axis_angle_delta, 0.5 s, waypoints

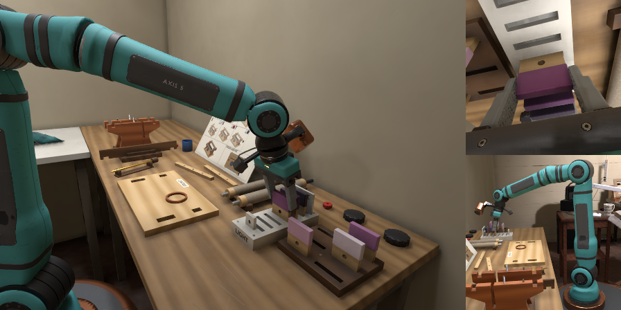R 666 -118 80, 28 8 -96, -27 96 0, 61. Camera 371 -659 386, 28 91 -31, 96 -29 2

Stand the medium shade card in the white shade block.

position: 0.0 0.0 -0.1; rotation: 0.15 -0.98 -0.11 0.4; gripper: 7.6
